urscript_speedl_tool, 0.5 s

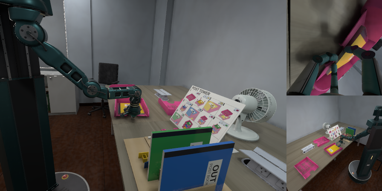R -51 446 1008, -11 71 70, -12 -71 70, 39, tips 0 2 145, 36 21 152, -35 20 152. Base. Camera 1211, 2 27 96, 100 -7 0

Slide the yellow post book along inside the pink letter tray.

speedl(in_tool([-0.002, 0.026, 0.042, 0.00, 0.00, 0.00]), a=5)
rq_move(177)
set_thumb([0.000, 0.018, -0.012])
set_index([0.000, 0.000, 0.000])
set_middle([-0.001, -0.001, 0.002])
set_base([0.000, 0.000, 0.000])
